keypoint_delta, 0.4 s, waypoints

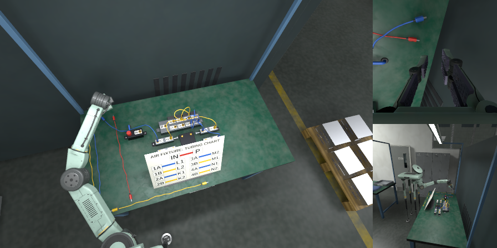R -391 1013 587, -20 88 42, -48 -47 74, 27. Base. Camera 1189, 7 90 43, 100 -8 0

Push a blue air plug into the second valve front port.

R482534501503495517473498485 B500500500
